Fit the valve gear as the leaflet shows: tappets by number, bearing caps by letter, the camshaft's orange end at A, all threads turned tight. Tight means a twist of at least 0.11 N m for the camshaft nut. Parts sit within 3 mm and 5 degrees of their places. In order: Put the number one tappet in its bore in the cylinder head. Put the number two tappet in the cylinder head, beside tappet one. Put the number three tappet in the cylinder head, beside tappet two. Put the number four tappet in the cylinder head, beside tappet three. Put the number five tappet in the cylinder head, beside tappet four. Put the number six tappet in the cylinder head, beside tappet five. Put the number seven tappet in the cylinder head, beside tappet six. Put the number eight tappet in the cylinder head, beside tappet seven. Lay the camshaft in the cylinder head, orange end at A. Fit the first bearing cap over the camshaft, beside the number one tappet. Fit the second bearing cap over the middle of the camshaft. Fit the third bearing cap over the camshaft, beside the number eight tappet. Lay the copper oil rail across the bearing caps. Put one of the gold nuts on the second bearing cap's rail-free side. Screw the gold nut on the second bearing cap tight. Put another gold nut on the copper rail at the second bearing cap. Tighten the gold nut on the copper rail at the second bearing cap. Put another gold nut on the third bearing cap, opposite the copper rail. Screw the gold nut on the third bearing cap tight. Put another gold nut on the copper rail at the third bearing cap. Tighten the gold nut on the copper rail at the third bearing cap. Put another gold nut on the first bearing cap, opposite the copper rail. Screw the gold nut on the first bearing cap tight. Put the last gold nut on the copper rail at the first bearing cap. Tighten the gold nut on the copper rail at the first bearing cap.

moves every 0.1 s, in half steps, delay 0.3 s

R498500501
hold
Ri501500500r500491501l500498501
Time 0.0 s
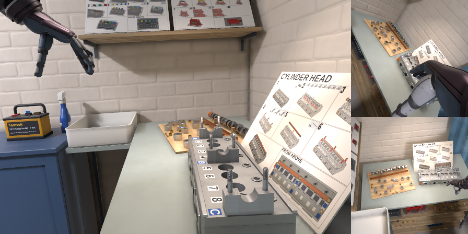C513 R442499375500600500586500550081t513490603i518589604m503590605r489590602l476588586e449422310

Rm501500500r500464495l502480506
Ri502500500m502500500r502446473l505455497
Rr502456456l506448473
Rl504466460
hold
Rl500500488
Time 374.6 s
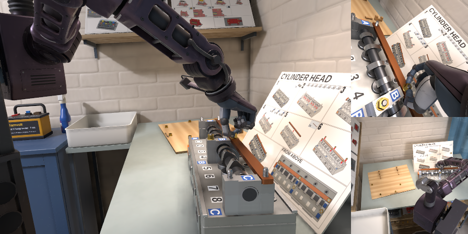C513 R534542379500600500586500551002t511528591i519548592m506538558r492534553l482533547e464462343

Rt502499499i498501499
Rt501497499i499504499
Ri500505499
R498500504t498498500i503503500
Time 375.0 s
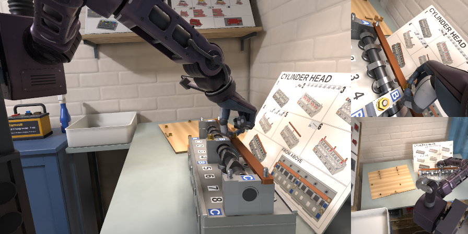C513 R534542379500600500586500551003t515527590i515549592m506538558r492534553l482533547e464462343

Rt493500500i506500500
Rt490501500i509497500
Rt491502500
Rt497504500i503495500
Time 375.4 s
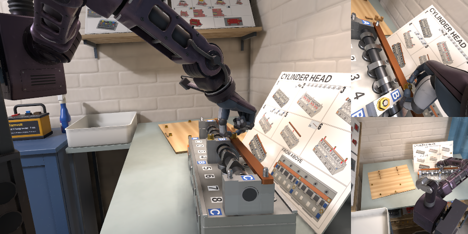C513 R534542379500600500586500551008t514525590i517553592m506538558r492534553l482533547e464462343

Rt502506500i498493499
Rt505508499i495491498
Rt506506499
hold
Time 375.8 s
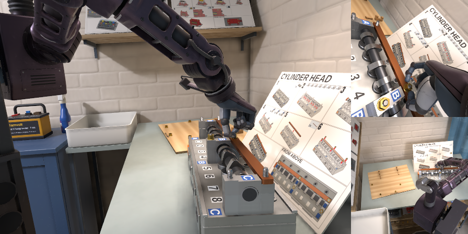C513 R534542379500600500586500551003t505527590i524549592m506538558r492534553l482533547e464462343

Rt506505498
Rt506505497i496495496
Rt507505497
Ri496495496
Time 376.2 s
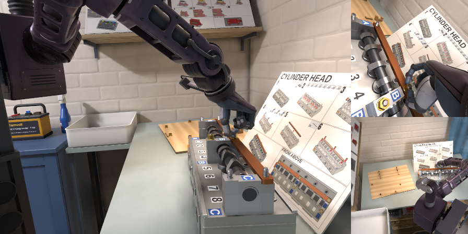C513 R534542379500600500586500551000t507529591i522546592m506538558r492534553l482533547e464462343

Rt507506496i497495496
hold
Ri499494497
Rt502499500i499500500
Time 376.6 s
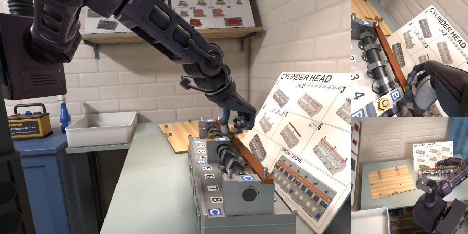C513 R534542379500600500586500551003t512528591i518548592m506538558r492534553l482533547e464462343

Rt501498500i499503500
Rt501497500i499505500
Rt499498499i501504499
Rt495499500i505501500
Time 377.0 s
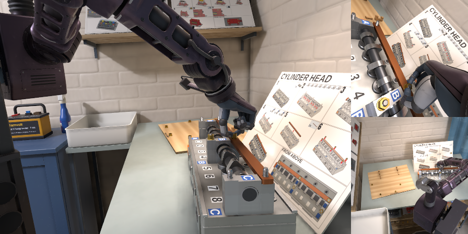C513 R534542379500600500586500551004t515527590i516549592m506538558r492534553l482533547e464462343

Rt491501500i508498500
Rt490502500i508496500
Rt494503500i504496500
Rt500505500i500494499
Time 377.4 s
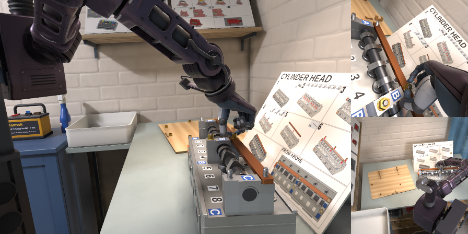C513 R534542379500600500586500551008t513525590i518553592m506538558r492534553l482533547e464462343

Rt504508499i496492498
Rt506508498i496492497
Rt506505499
Rt506505498i496495497
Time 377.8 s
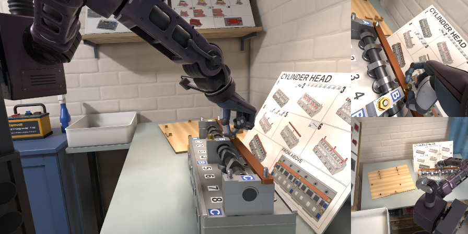C513 R534542379500600500586500551002t506528590i523547592m506538558r492534553l482533547e464462343

hold
Rt506505497i495496497
Rt507505497
hold
Rt506506496i497494496
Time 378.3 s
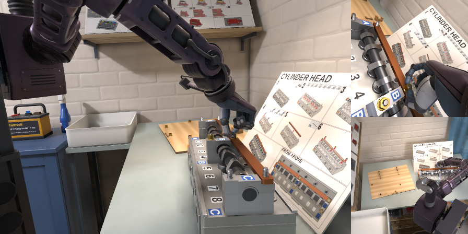C513 R534542379500600500586500551001t508529591i521547592m506538558r492534553l482533547e464462343

Rt506507496
Rt505507497
Rt503499499i500502499
Rt503498499i500504499
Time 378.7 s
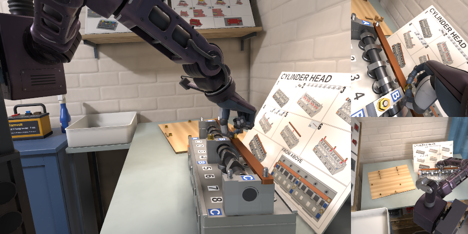C513 R534542379500600500586500551003t512527591i518549593m506538558r492534553l482533547e464462343

Rt501497499i500504499
Rt497499500i503503500
Rt492500500i507500500
Rt490502500i509497500
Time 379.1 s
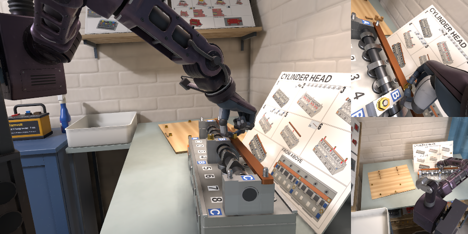C513 R534542379500600500586500551006t515526590i515551592m506538558r492534553l482533547e464462343

Rt492503500i506496500
Rt498504500i502495500
Rt503507499i497493498
Rt506508498i496492497
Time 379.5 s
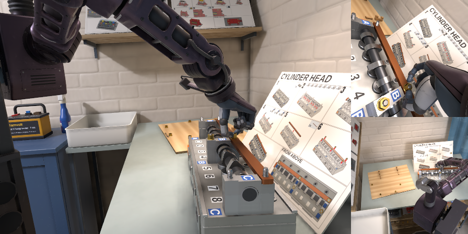C513 R534542379500600500586500551007t509525590i522552592m506538558r492534553l482533547e464462343

Rt506506499i496494498
hold
Rt505505498
Rt505505498i496495497
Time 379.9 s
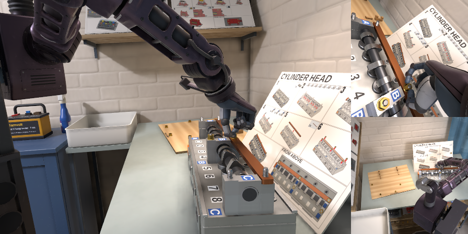C513 R534542379500600500586500551000t507530590i523547591m506538558r492534553l482533547e464462343

Rt506505497
Rt507505497i496495496
hold
Rt506506497i497494496
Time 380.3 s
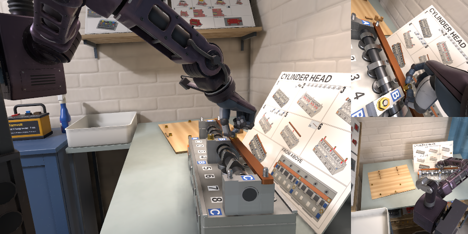C513 R534542379500600500586500551001t509529590i521547592m506538558r492534553l482533547e464462343

Rt506506497i499494497
Rt504499500i499500500
Rt503498499i499503499
Rt502497499i499504499
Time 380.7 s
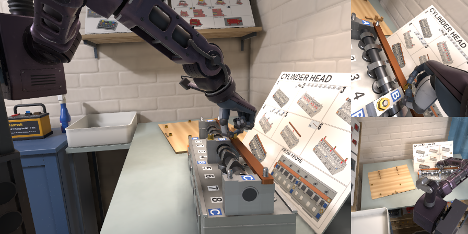C513 R534542379500600500586500551003t512528590i517549592m506538558r492534553l482533547e464462343

Rt499498500i502503500
Rt494499500i506501500
Rt491501500i509498500
Rt490502500i507497500
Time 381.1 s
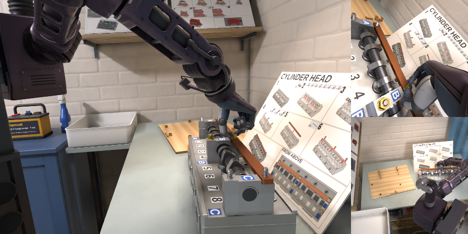C513 R534542379500600500586500551007t515525590i515552592m506538558r492534553l482533547e464462343

Rt495504500i503496500
Rt501506500i499494499
Rt505508498i496492497
Rt507506499i496493498
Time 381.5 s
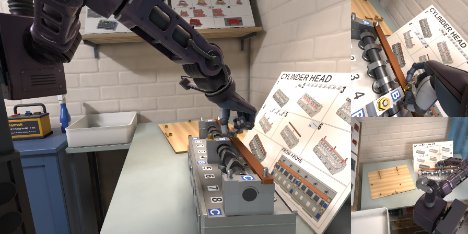C513 R534542379500600500586500551007t507525590i523551592m506538558r492534553l482533547e464462343

hold
Rt505505498i496495497
Rt505505498
Rt505505497
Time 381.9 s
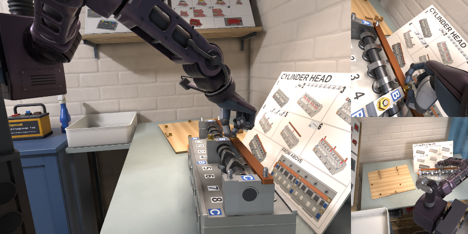C513 R534542379500600500586500551000t507529590i523547592m506538558r492534553l482533547e464462343

Rt506505497i497495497
Rt507505497i497495497
Ri497495497
Rt506506497
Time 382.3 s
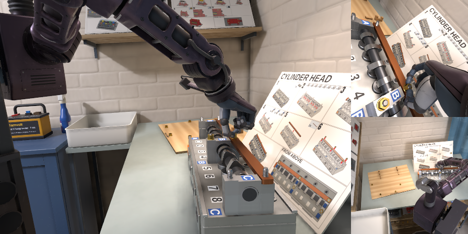C513 R534542379500600500586500551001t509529591i520547592m506538558r492534553l482533547e464462343

Rt503500499i498500499
Rt503498499i498502499
Rt503497499i499504499
Rt500498500i500504500
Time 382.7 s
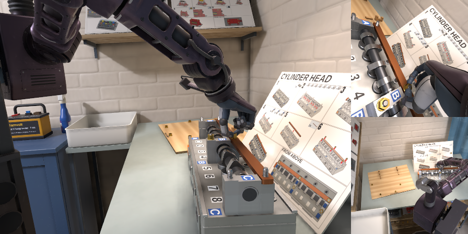C513 R534542379500600500586500551003t513527590i517549592m506538558r492534553l482533547e464462343

Rt496499500i504502500
Rt492501500i508499500
Rt490502500i509497500
Rt493503500i505496500
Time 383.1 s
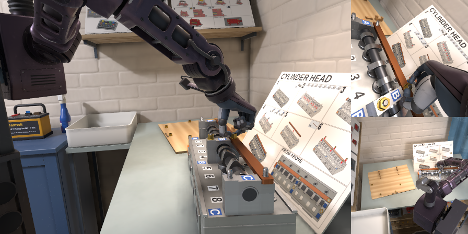C513 R534542379500600500586500551008t516525589i515552592m506538558r492534553l482533547e464462343

Rt498505500i500494499
Rt504507499i497492498
Rt506508498i496492497
Rt506505499
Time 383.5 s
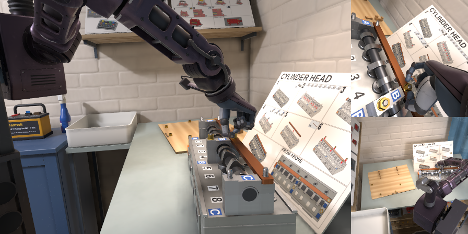C513 R534542379500600500586500551006t506526590i524551592m506538558r492534553l482533547e464462343

Ri496495498
Rt505505498
Rt505505498i495495497
Rt506505497
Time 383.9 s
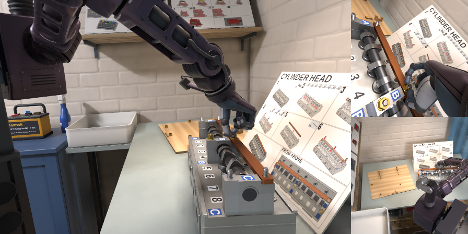C513 R534542379500600500586500551000t508529590i523546592m506538558r492534553l482533547e464462343

Rt506505497i496495496
Rt507505497
Rt506506497
Ri500494497
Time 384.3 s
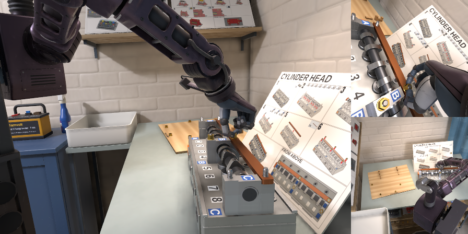C513 R534542379500600500586500551002t510528590i519548593m506538558r492534553l482533547e464462343

Rt503499500i499501500
Rt503497499i499504499
Rt502497499i500504499
Rt498498500i503503500
Rt493500500i506500500
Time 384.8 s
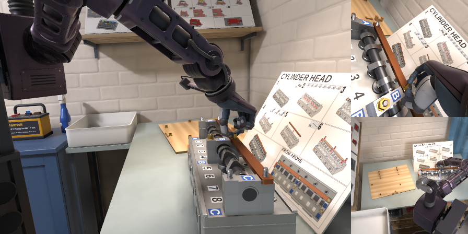C513 R534542379500600500586500551004t513527590i516549592m506538558r492534553l482533547e464462343

Rt490502500i508497500
Rt491502500
Rt497504500i502495500
Rt502506499i498494498
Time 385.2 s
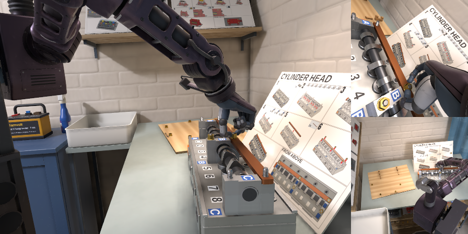C513 R534542379500600500586500551008t512524590i518553592m506538558r492534553l482533547e464462343

Rt506508498i496492497
Rt506506499i496494498
hold
Rt505505499
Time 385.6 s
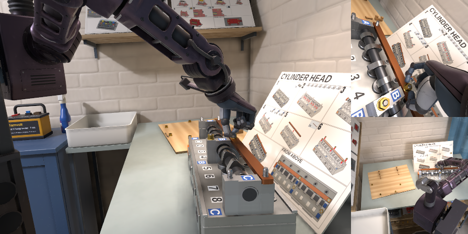C513 R534542379500600500586500551002t505528590i523548591m506538558r492534553l482533547e464462343

hold
Rt505505498
hold
Ri497495497
hold
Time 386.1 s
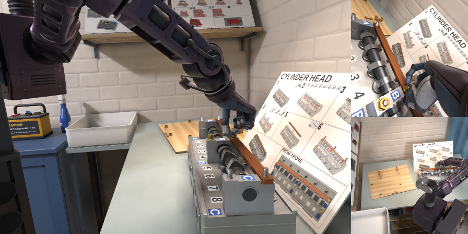C513 R534542379500600500586500551001t509529591i522547592m506538558r492534553l482533547e464462343

hold
Rt500500499i500500499
Rt499498499i502502499
Rt498497499i502504499
Ri502503500
Rt497499500i502501500
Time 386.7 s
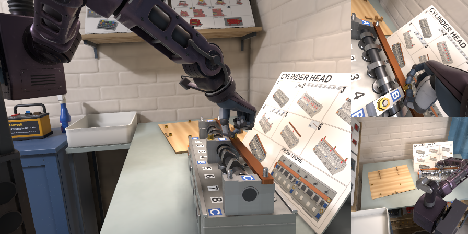C513 R534542379500600500586500551002t509528591i520548592m506538558r492534553l482533547e464462343

Rt497500500i503499500
Rt497501500
Rt499502500i500498500
Rt502505499i497495499
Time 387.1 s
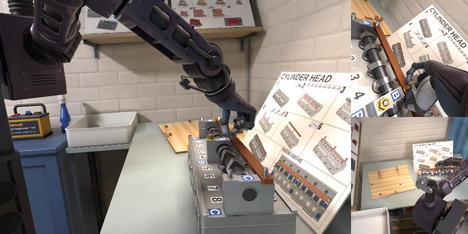C513 R534542379500600500586500551006t507526590i523551592m506538558r492534553l482533547e464462343

Rt505507499i495492498
Rt506508498i495492497
Rt506505499i497495498
hold
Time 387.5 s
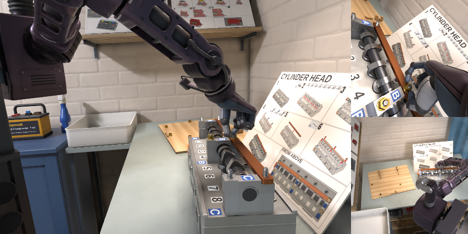C513 R534542379500600500586500551003t505528590i524549591m506538558r492534553l482533547e464462343

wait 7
Rt501505498i498496498
Rt498500499i501500499
Rt496498500i502503500
Rt498497500i502504500
Rt502497500i499505500
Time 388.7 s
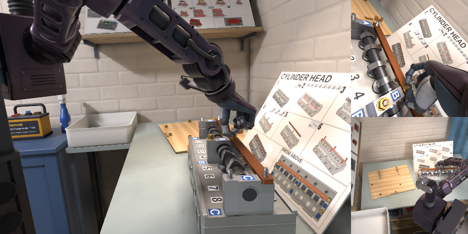C513 R534542379500600500586500551001t508529591i522547592m506538558r492534553l482533547e464462343

Rt506497500i495504500
Rt508498500i492503500
Rt499500500i501500500
Rt501499500i499501500m500499502r500500501
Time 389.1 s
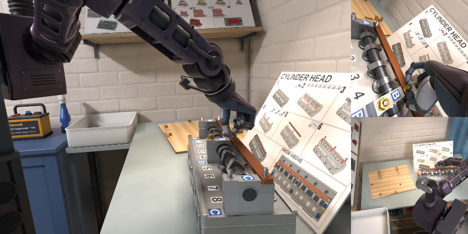C513 R534542379500600500586500551005t506527590i524551592m506538558r492534553l482533547e464462343

Rt503499500i496502500m500499504r500499502l500500501
Rr500499502
Rt503498500i496502500r500500502l500500501
Rt501499500l501500502
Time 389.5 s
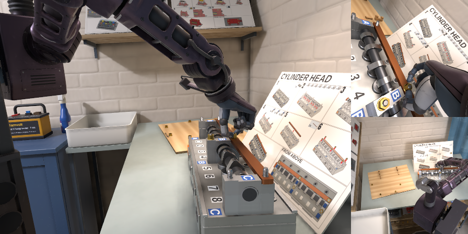C513 R534542379500600500586500551007t510525590i521553592m506537559r492534553l482533547e464462343

R498500501500496500500
R498502501500486500500
R498502504500476500500
R498500504500472500500
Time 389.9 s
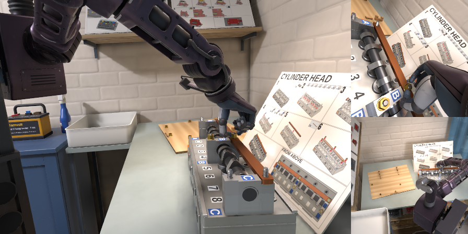C513 R534542379500600500586500551010t514523590i515556592m506537562r492534555l482533549e464462343

R498500504500472500500
R500500503502472499500
R500500503502476499500
R498500504
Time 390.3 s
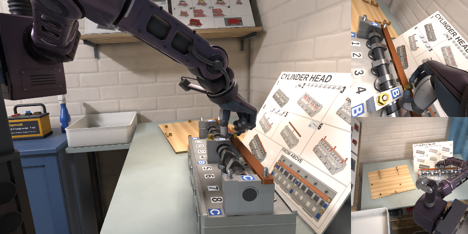C513 R534543379499600500578500562010t515523590i515556592m506537562r492534556l483533550e462468341

hold
hold
hold
hold
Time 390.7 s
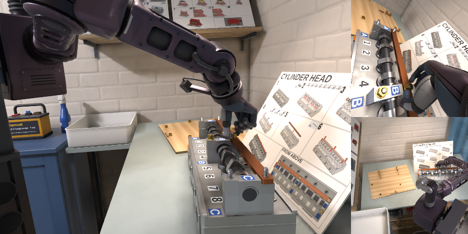C513 R534543379500600501567499574010t515523590i515556592m506537562r492534556l483533550e462473340

hold
R499500498
hold
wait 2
Rt500505500i500495500
